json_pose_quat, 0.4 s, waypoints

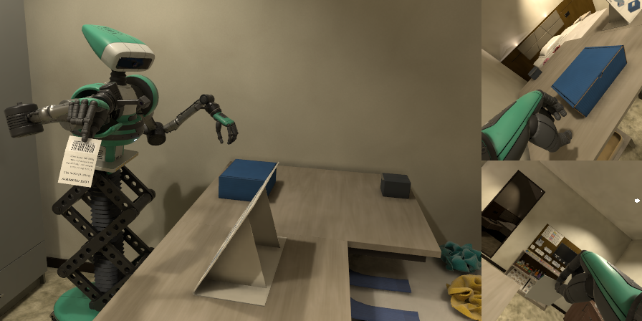R 276 -771 1214, 2 -69 -73, 2 -73 69, 0, tips 15 42 123, 16 53 125, 6 45 63, -11 43 56, -22 41 51. L 429 330 969, 9 -4 -100, -90 42 -9, 28, tips 15 -25 124, 21 -68 126, 4 -68 126, -13 -68 121, -27 -71 110. Base. Camera 768 -1762 1462, -12 96 -27, 99 13 3
{"right": {"position": [0.276, -0.771, 1.214], "rotation": [0.370, 0.929, 0.010, 0.004], "gripper": 0.000, "thumb": [0.015, 0.042, 0.123], "index": [0.016, 0.053, 0.125], "middle": [0.006, 0.045, 0.063], "ring": [-0.011, 0.043, 0.056], "little": [-0.022, 0.041, 0.051]}, "left": {"position": [0.429, 0.330, 0.969], "rotation": [0.027, -0.536, 0.843, -0.039], "gripper": 0.028, "thumb": [0.015, -0.025, 0.124], "index": [0.021, -0.068, 0.126], "middle": [0.004, -0.068, 0.126], "ring": [-0.013, -0.068, 0.121], "little": [-0.027, -0.071, 0.110]}, "base": [0.000, 0.000, 0.000]}

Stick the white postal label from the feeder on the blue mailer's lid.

{"right": {"position": [0.275, -0.772, 1.214], "thumb": [0.016, 0.053, 0.120], "index": [0.018, 0.040, 0.120], "little": [-0.021, 0.041, 0.051]}, "left": {"position": [0.428, 0.329, 0.969], "middle": [0.004, -0.068, 0.125], "little": [-0.028, -0.070, 0.109]}, "base": [-0.007, 0.009, -0.072]}
